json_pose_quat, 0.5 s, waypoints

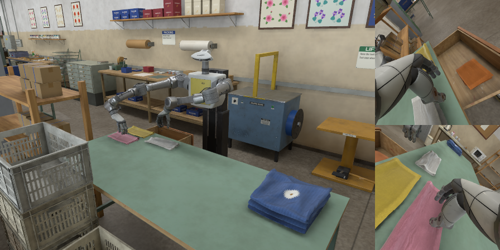R 736 -305 860, 0 2 -100, 1 100 2, 51, tips 13 17 134, 25 84 135, 6 84 135, -11 85 131. L 497 -66 894, 0 9 -100, -2 100 9, 53, tips 13 -16 134, 25 -85 135, 6 -85 135, -11 -86 131. Base. Camera 1885 1365 1600, -71 -62 -33, -65 76 -1
{"right": {"position": [0.736, -0.305, 0.860], "rotation": [0.001, 0.007, 1.000, 0.011], "gripper": 0.051, "thumb": [0.013, 0.017, 0.134], "index": [0.025, 0.084, 0.135], "middle": [0.006, 0.084, 0.135], "ring": [-0.011, 0.085, 0.131]}, "left": {"position": [0.497, -0.066, 0.894], "rotation": [0.001, -0.009, 0.999, 0.047], "gripper": 0.053, "thumb": [0.013, -0.016, 0.134], "index": [0.025, -0.085, 0.135], "middle": [0.006, -0.085, 0.135], "ring": [-0.011, -0.086, 0.131]}, "base": [0.000, 0.000, 0.000]}

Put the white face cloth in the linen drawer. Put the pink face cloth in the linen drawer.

{"right": {"position": [0.738, -0.305, 0.848], "rotation": [0.001, 0.003, 1.000, 0.012], "index": [0.025, 0.085, 0.135]}, "left": {"position": [0.577, -0.002, 0.897], "rotation": [0.001, -0.027, 1.000, 0.000]}}
